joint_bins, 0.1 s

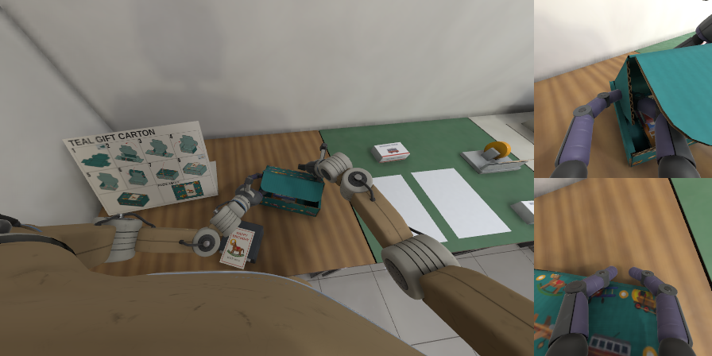R joints 36 -4 -36 61 -13 -55 137, 561 -39 76, 55 22 -80, 13 -97 -18, 16, tips 0 -16 146, 0 16 147. L joints 19 25 -82 91 52 -25 121, 461 122 105, 93 -24 -27, -25 -97 0, 0, tips 0 7 143, 0 -7 144. Torso joints 578. Base. Head 14 55. Camera 86 19 656, 55 14 -82, 24 -97 0

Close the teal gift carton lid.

127 129 126 130 131 128 129 32 128 128 128 128 128 128 128 127 128 128 128 128 127 0 128 131 129 128 123 129 128 128 128 128 128 128
